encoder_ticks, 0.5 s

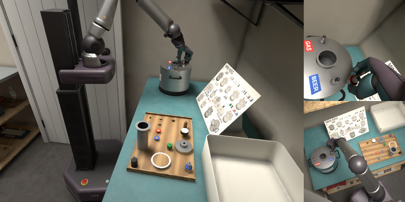R joints -20 30 -20 103 -117 -25 106, 584 98 1018, 0 0 -100, 89 46 0, 20, tips 15 29 124, 24 64 125, 6 65 125, -10 43 56, -22 42 51. Torso joints 735. Base. Camera 285 -992 1394, 9 85 -51, 100 -8 4
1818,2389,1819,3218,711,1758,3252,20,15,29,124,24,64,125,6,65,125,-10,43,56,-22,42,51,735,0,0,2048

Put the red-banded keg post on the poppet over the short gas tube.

1638,2431,1776,3090,593,1709,3444,6,17,52,116,22,53,121,6,55,121,-11,43,56,-21,41,51,735,0,0,2048
